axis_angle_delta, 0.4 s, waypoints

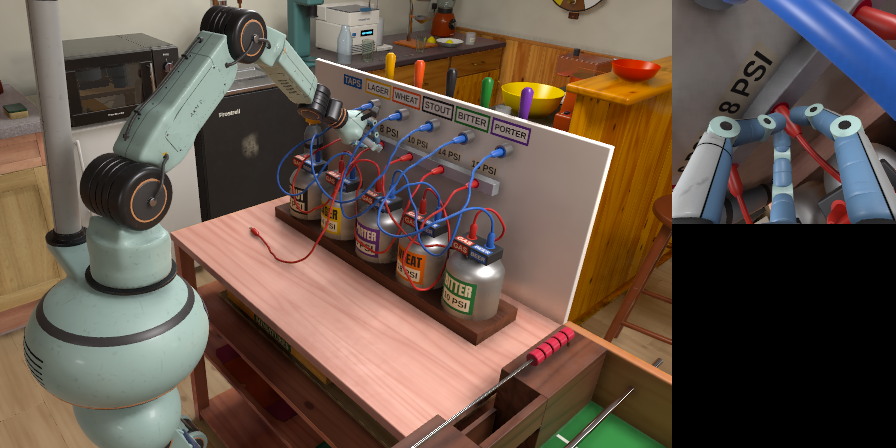R 742 139 284, 80 -11 -59, -60 -16 -79, 7, tips 0 -6 142, 13 8 146, -11 4 144. Base. Camera -334 -948 844, 58 67 -47, 77 -64 3

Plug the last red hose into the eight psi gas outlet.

position: -0.1 0.0 0.2; rotation: 0.02 -1.00 -0.01 0.4; gripper: 0.0; thumb: 0.0 -0.1 0.0; index: -0.1 0.0 0.0; middle: 0.1 0.0 0.0
base: 0.0 0.0 0.0
